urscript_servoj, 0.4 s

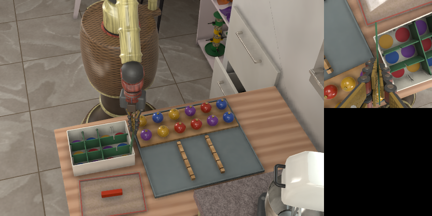R joints 18 20 28 90 0 38 14, 598 -180 156, 4 -2 -100, -52 -86 -1, 2. Torso joints 200. Base. Camera 1717 -641 1557, -61 31 -73, 43 90 3
servoj([0.3081, 0.3541, 0.4919, 1.5725, 0.0000, 0.6716, 0.2362])
rq_move(251)
set_torso([0.200])
set_base([0.000, 0.000, 0.0000])

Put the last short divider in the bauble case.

servoj([0.4225, 0.3329, 0.5150, 1.6076, 0.0216, 0.6267, -0.1828])
rq_move(255)
